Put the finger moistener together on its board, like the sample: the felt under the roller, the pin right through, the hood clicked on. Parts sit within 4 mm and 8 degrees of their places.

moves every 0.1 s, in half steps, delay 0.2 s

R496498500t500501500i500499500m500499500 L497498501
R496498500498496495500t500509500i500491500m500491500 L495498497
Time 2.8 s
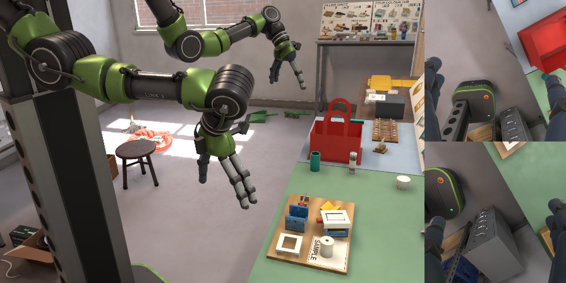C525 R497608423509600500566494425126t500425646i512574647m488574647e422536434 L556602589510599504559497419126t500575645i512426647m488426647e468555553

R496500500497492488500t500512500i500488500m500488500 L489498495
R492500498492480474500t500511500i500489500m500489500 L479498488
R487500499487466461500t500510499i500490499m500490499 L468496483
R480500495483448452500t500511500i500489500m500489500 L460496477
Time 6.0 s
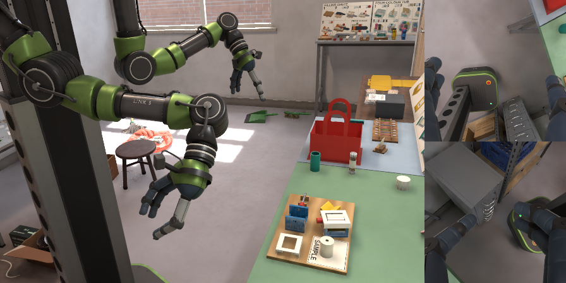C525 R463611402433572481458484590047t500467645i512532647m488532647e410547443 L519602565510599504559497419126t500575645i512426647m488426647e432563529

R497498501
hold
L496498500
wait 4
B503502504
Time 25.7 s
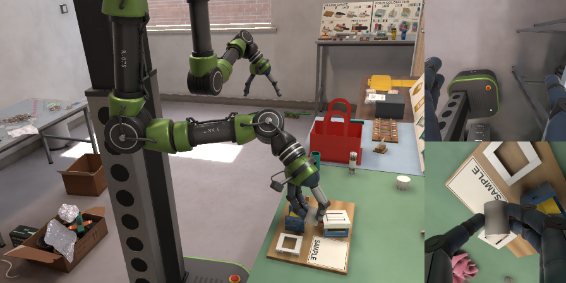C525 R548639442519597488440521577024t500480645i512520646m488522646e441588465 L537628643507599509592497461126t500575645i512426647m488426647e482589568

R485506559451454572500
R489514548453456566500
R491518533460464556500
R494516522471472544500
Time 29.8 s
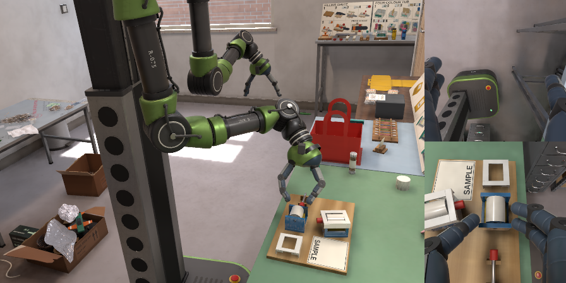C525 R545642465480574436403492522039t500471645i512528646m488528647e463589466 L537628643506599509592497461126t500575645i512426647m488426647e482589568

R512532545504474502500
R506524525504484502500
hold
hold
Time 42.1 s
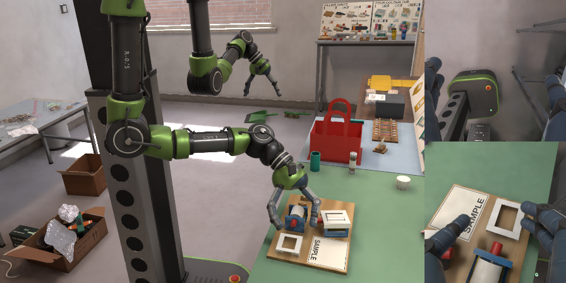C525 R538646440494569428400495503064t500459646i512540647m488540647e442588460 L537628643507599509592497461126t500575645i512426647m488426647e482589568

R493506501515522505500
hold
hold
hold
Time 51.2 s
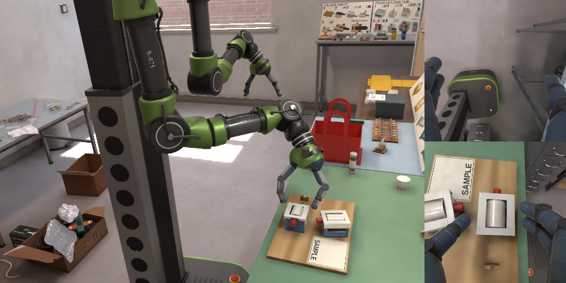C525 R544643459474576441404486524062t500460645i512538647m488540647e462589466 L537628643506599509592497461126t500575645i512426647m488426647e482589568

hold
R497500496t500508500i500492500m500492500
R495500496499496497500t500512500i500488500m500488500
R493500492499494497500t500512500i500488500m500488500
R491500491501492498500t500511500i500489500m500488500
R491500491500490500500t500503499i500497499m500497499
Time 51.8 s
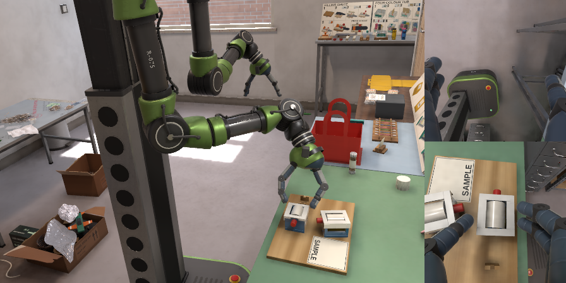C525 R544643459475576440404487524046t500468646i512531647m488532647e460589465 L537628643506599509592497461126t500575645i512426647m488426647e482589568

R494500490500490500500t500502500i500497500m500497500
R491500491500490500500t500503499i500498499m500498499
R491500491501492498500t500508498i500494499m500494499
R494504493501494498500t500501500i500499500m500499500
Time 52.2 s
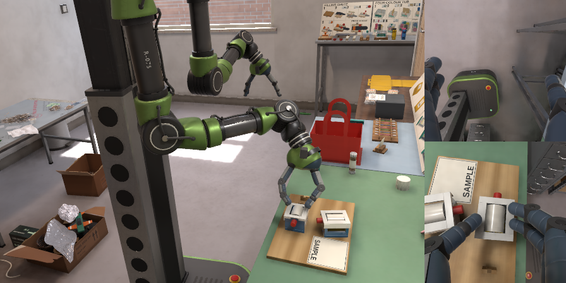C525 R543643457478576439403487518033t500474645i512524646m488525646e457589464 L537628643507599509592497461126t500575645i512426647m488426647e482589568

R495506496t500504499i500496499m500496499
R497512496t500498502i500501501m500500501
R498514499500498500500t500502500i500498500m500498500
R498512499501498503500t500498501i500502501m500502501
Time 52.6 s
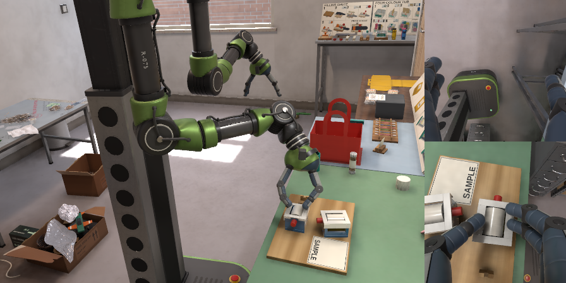C525 R542644456481576439402487515025t500479644i512521646m488521646e456589463 L537628643507599509592497461126t500575645i512426647m488426647e482589568

R498514499502500505500m500501501
R499514497501500507500i500501500
R499514497502500510500t500497501
hold
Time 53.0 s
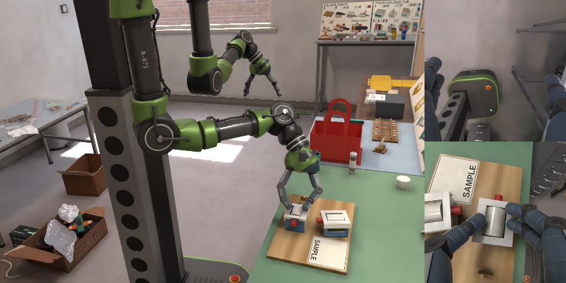C525 R543644456480576438402486515025t500479645i512522647m488521646e457589464 L537628643507599509592497461126t500575645i512426647m488426647e482589568

hold
Rt500496502m500500502
Rt500495502
Rt500494502
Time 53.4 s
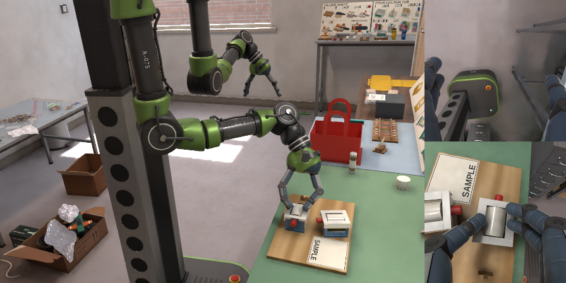C525 R543644456477576438403483515025t500480645i512521646m488522646e458589464 L537628643507599509592497461126t500575645i512426647m488426647e482589568

Rt500494502
R496504498t500485502i500508501m500510501
R496486498t500475500i500515500m500520500
R489460499t500472500i500514500m500523500
R476432500t500475499m500513499
R452410504t500498500m500502499
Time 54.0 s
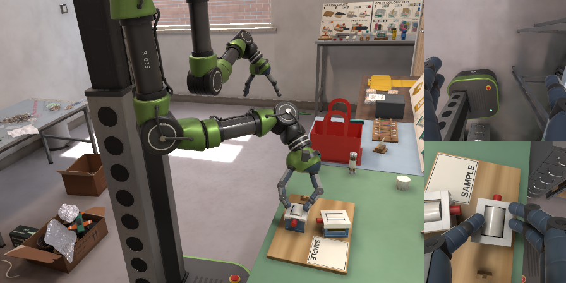C525 R543644457477576439403482515038t500472646i512528647m488528647e458590464 L537628643507599509592497461126t500575645i512426647m488426647e482589568

R421404507t500508500m500496499
R412416507m500496500
R420438505t500506500
R444462502t500503500
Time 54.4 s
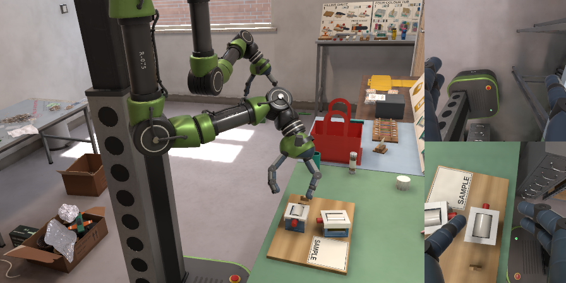C525 R537631457477576439403482514065t500456645i512536646m488539646e452589462 L538628643506599509592498461126t500575645i512426647m488426647e482589568

R469480501
R487492500
hold
hold
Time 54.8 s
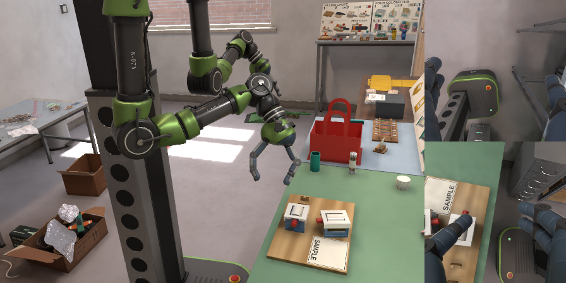C525 R526623458477576439403482514058t500462645i512536646m488537647e444588458 L537628643507599509592497461126t500575645i512426647m488426647e482589568

hold
hold
hold
hold
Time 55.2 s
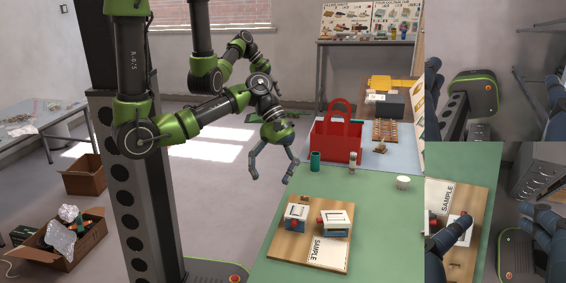C525 R526623458477576439403482514057t500462645i512536646m488537647e444588458 L537628643507599509592497461126t500575645i512426647m488426647e482589568

hold
hold
hold
hold
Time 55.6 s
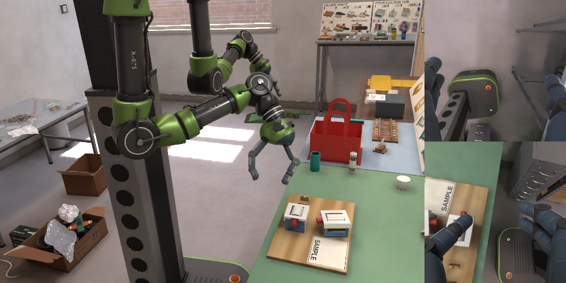C525 R526623458477576439403482514057t500462645i512536646m488537647e444588458 L537628643507599509592497461126t500575645i512426647m488426647e482589568

hold
hold
hold
hold
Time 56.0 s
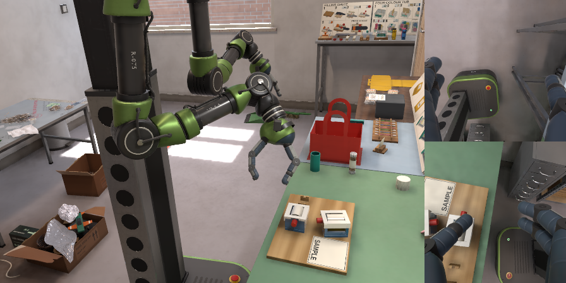C525 R526623458477576439403482514057t500462645i512536646m488537647e444588458 L537628643507599509592497461126t500575645i512426647m488426647e482589568

done
